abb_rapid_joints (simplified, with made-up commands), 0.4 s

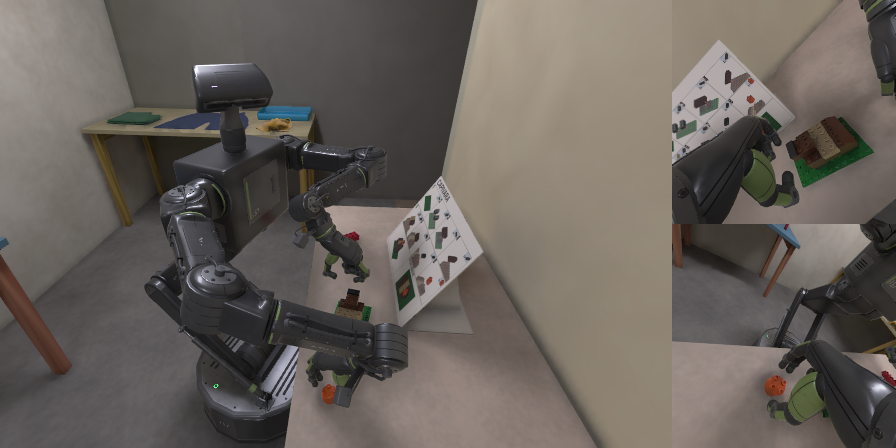R joints 92 42 -111 65 120 -105 -145, 454 -329 32, -1 -1 -100, -97 24 0, 50, tips 15 15 124, 23 80 125, 6 80 125, -10 40 66, -21 39 60. L joints 95 -2 -93 106 61 -103 115, 394 -95 116, 0 0 -100, -98 -18 0, 26, tips 16 -19 106, 16 -75 108, 6 -44 74, -10 -40 66, -21 -39 59. Torso joints 307. Base. Camera 607 -697 680, -32 79 -52, 92 39 2
T_ROB_R: MoveAbsJ [92.3,42.1,-110.6,64.9,120.3,-104.8,-144.8], v10, fine, tool0;
T_ROB_R: g_MoveTo 50.1;
T_ROB_R: Set_thumb [15.5,14.6,124.0];
T_ROB_R: Set_index [23.4,79.6,125.3];
T_ROB_R: Set_middle [6.3,79.9,125.0];
T_ROB_R: Set_ring [-9.7,40.2,66.4];
T_ROB_R: Set_little [-21.4,39.1,59.5];
T_ROB_L: MoveAbsJ [94.9,-2.2,-92.6,105.7,60.7,-102.9,115.0], v10, fine, tool0;
T_ROB_L: g_MoveTo 25.6;
T_ROB_L: Set_thumb [15.8,-18.7,106.3];
T_ROB_L: Set_index [16.2,-75.2,107.9];
T_ROB_L: Set_middle [6.0,-43.5,74.1];
T_ROB_L: Set_ring [-9.7,-40.1,65.7];
T_ROB_L: Set_little [-21.1,-39.1,59.1];
Set_torso [307.3];
Set_base [0.0,0.0,0.0];

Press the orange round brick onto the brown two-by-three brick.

T_ROB_R: MoveAbsJ [91.0,41.7,-110.4,64.2,119.7,-103.8,-145.3], v30, fine, tool0;
T_ROB_R: g_MoveTo 37.6;
T_ROB_R: Set_thumb [14.5,19.7,124.0];
T_ROB_R: Set_index [23.4,71.2,125.3];
T_ROB_R: Set_middle [6.3,72.9,125.0];
T_ROB_R: Set_ring [-9.8,40.5,66.0];
T_ROB_R: Set_little [-21.5,39.1,59.5];
T_ROB_L: g_MoveTo 25.8;
T_ROB_L: Set_thumb [15.9,-18.6,106.3];
T_ROB_L: Set_index [15.9,-76.0,108.5];
T_ROB_L: Set_middle [6.1,-43.5,74.2];
T_ROB_L: Set_ring [-9.8,-40.2,65.2];
T_ROB_L: Set_little [-20.8,-39.2,59.2];
Set_base [0.2,0.0,0.0];
